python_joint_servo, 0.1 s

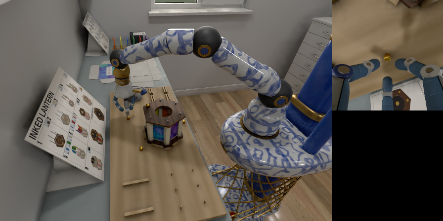R joints 11 52 -17 64 15 66 -64, 617 -206 81, 0 0 -100, 82 58 0, 30, tips 0 -23 147, 20 11 146, -20 11 146. Torso joints 495. Base. Camera 584 487 639, -17 -75 -64, -98 19 3
arm.servo_j([0.199, 0.915, -0.300, 1.112, 0.258, 1.150, -1.110])
arm.gripper.move(0.030)
arm.move_thumb(0.000, -0.023, 0.147)
arm.move_index(0.020, 0.011, 0.146)
arm.move_middle(-0.020, 0.011, 0.146)
torso.move(0.495)
base.move(0.000, 0.000, 0.000)

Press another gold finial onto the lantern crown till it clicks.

arm.servo_j([0.198, 0.913, -0.299, 1.117, 0.258, 1.145, -1.111])
arm.move_thumb(0.000, -0.022, 0.147)
